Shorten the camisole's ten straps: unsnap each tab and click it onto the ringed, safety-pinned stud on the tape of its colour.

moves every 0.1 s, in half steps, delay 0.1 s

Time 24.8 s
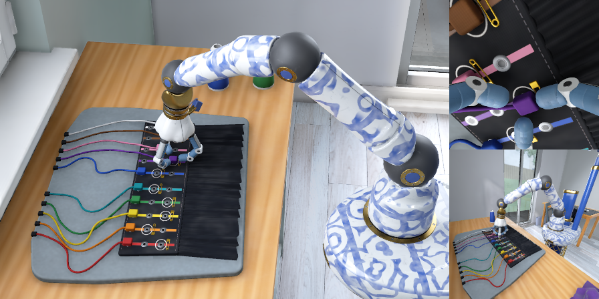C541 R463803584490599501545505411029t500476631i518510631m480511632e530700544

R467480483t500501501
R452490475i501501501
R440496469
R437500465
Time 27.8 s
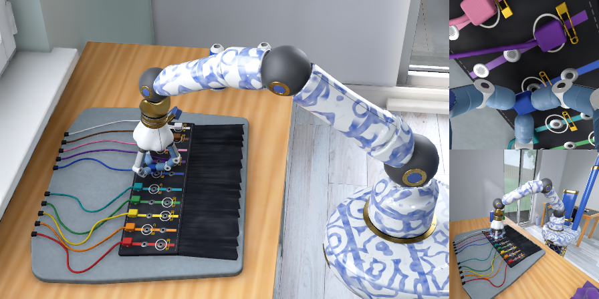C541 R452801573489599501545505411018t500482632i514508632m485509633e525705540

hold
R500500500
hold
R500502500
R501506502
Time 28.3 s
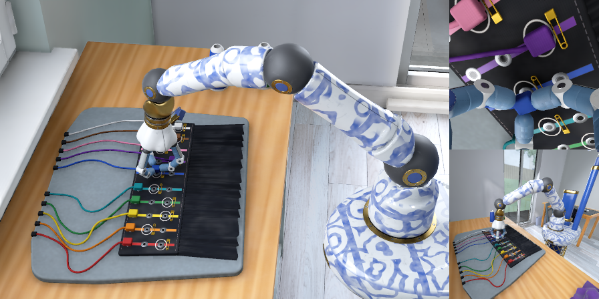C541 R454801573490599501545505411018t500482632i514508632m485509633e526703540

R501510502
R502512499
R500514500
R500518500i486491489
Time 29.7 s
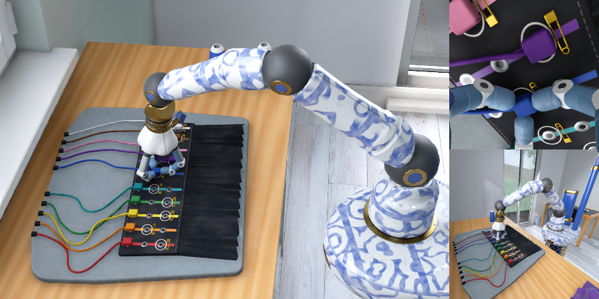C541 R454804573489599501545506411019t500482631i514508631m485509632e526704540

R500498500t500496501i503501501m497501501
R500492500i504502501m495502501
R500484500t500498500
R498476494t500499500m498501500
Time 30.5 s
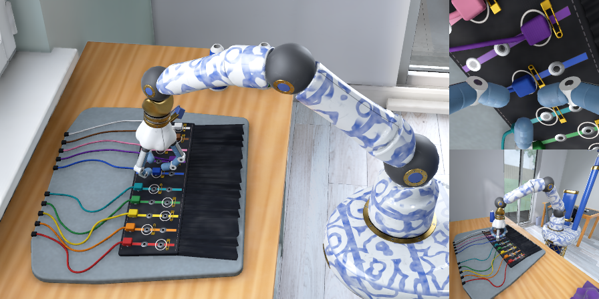C541 R453798570490599501545506411030t500477632i520511632m480511632e527702538

R484484423
R481486412
R478490404
R479496400
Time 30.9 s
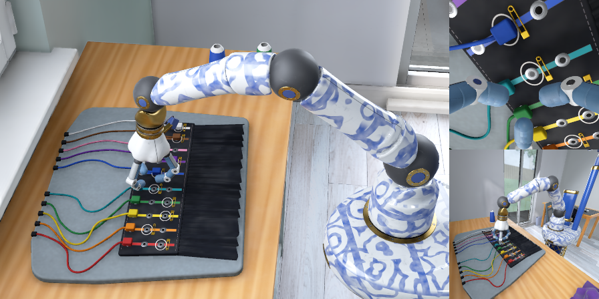C541 R451796558490599501545506411031t500476633i521512632m480511632e528701531

R479502400
R478510402e491518452
R478516404e490524453
R482518416e490524461
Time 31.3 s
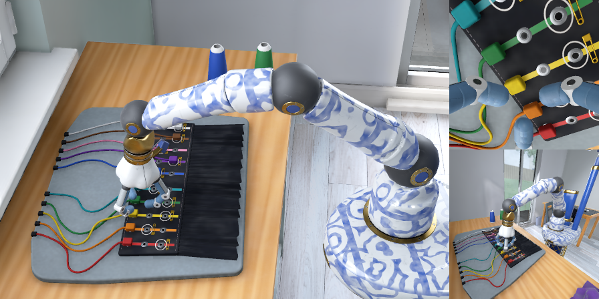C541 R446796535490599501545506411031t500476633i521512632m480511632e527703521

R485516433498500501500e493520471
R489514451
R494510466
R497506484
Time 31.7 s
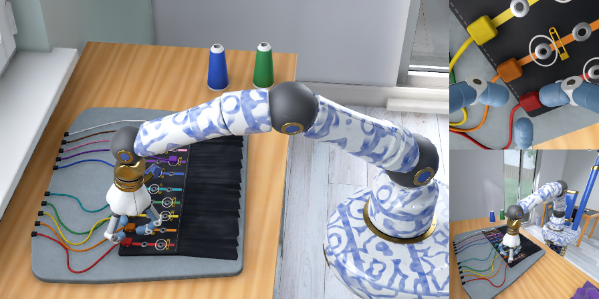C541 R443799520490599501545505411031t500476633i521512632m480511632e525708514

R498500494
hold
hold
R500510500
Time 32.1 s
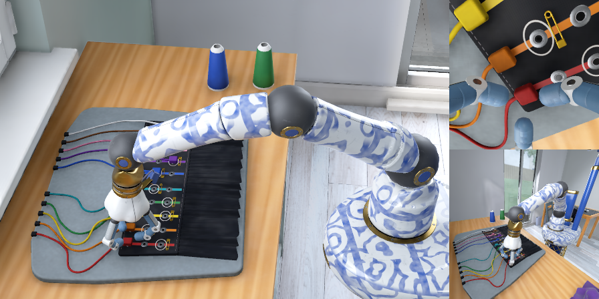C541 R442800518490599500545505411031t500476633i521512632m480511632e525708514

R500520500t500503500i498499500m502499500
R499520498t500505500i496498500m504498500
R500512500t500505500m504498500
R500506500t500504500i496498500m504498500
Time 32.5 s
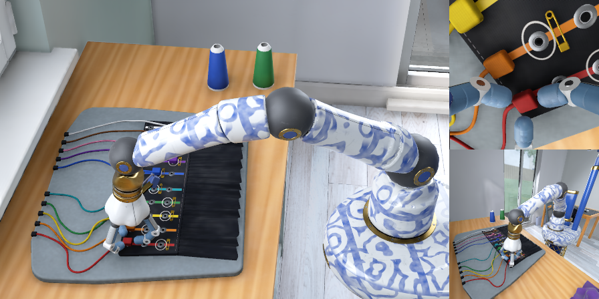C541 R442803518490599500545505411025t500480633i518511632m482510632e524709513

Rt500503500i496498500m504498500
Rt500499500i496498500m502499500
Rt500498500i496498500m499500500
Rt500503498i496498497m505497497
Rt500510494i488493491m513492491
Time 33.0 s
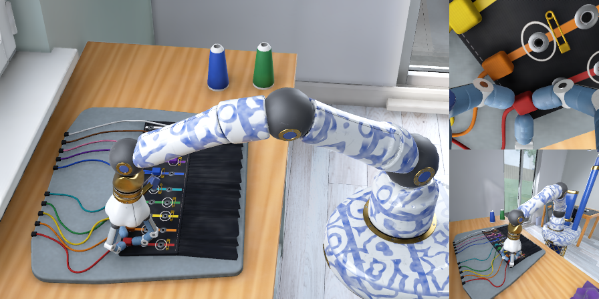C541 R442804518490599500545505411020t500481633i515509633m484509633e524710513

Rt500513492i485491487m517491488
Ri485491488
R500498500
R500492500
R500486500
R500482500t500513491i483490486m518490485
R504484501t500515490i481489484m520488483
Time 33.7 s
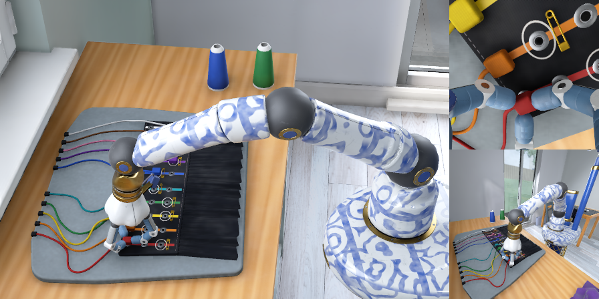C541 R442802518489599500545505411018t500483633i514508632m485509633e525709514

R518492498t500511492i485492488m516491487
R537496499
R560498496
R572502496
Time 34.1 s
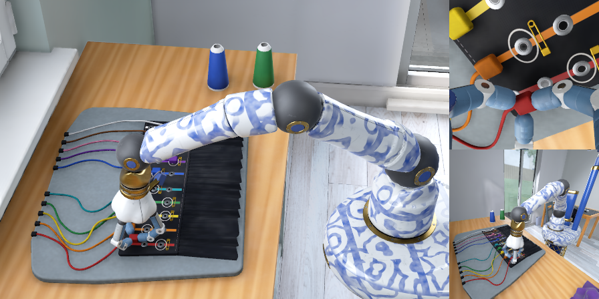C541 R446800518489599500545505411018t500483632i514508632m485509633e528705513

R566506496
R549506497t500513491i483491487m518490485
R527504498i484491487m517490486
R510502499t500511492i485492489m516491487
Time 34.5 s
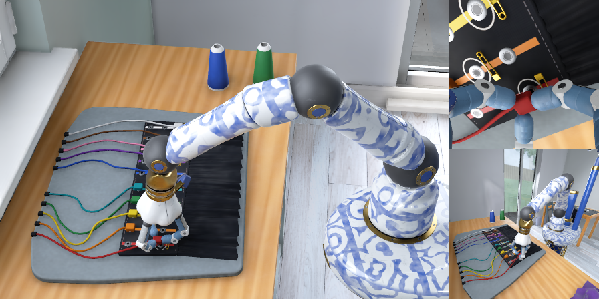C541 R459801517489599500545505411018t500483632i514508632m485509633e536697513

hold
hold
R501502502
R499506503
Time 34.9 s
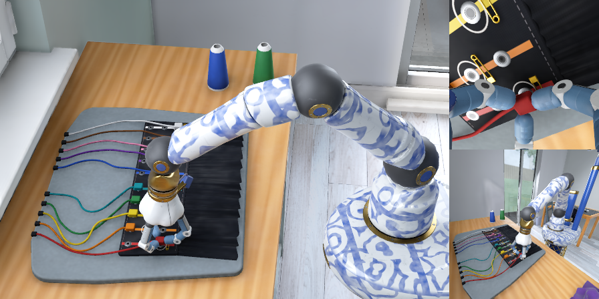C541 R460802517489599500545505411018t500483632i514508632m485509633e536696513

R499510503e496506493
R500512500
R500518500t500512492i484491488m517490486
R500520500t500511492i485492489m516491487
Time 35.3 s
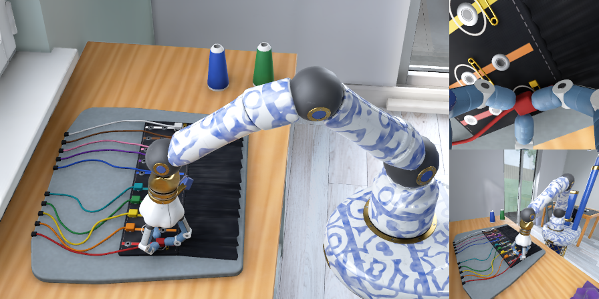C541 R460803517489599500545505411018t500483632i514508632m485509632e536697512

R500522500t500513491i483491487m518490485
Rt500515491i482489485m520488485
Rt500516490i480488483m522487482
hold
Rt500512493i484490488m517490488
R498512501t500504498i494496497m506496497
R498508501t500499500i500500501m500500501
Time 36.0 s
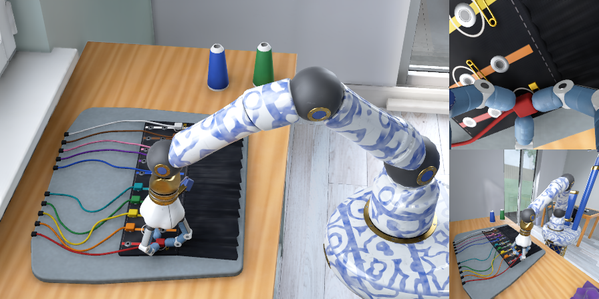C541 R460804517489599500545506411019t500483631i514509631m485509632e536697512

R498506501i501501500m499501500
R498502501t500498500i502501500m498501500
Rt500497500i502502500m497501500
R500498500t500495501i504502501m496502501
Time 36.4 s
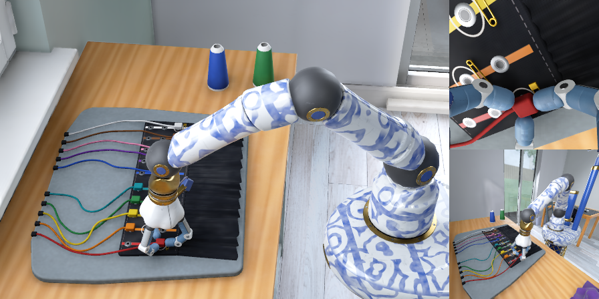C541 R460804517489599500545505411021t500482631i515509631m484510631e536698512

R501492502t500497500
R501482502t500498500
R494476506t500499500i502501500
R485474511t500499501i502501501
